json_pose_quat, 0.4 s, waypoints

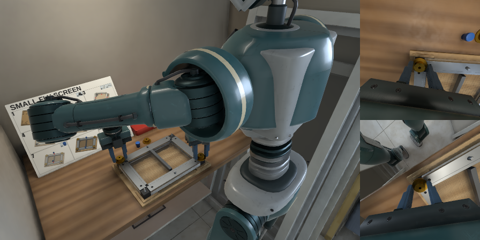R 232 4 879, 0 0 -100, 43 90 0, 35. L 456 230 879, 0 0 -100, -27 -96 0, 35. Base. Camera -208 524 1479, 61 -58 -54, -71 -71 -4
{"right": {"position": [0.232, 0.004, 0.879], "rotation": [0.001, 0.222, 0.975, 0.000], "gripper": 0.035}, "left": {"position": [0.456, 0.230, 0.879], "rotation": [0.000, -0.990, 0.138, 0.001], "gripper": 0.035}, "base": [0.000, 0.000, 0.000]}

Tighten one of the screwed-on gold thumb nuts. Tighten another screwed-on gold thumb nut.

{"right": {"position": [0.232, 0.004, 0.882], "rotation": [0.001, -0.259, 0.966, 0.001]}, "left": {"position": [0.458, 0.231, 0.882], "rotation": [-0.001, -0.941, -0.338, 0.005]}}
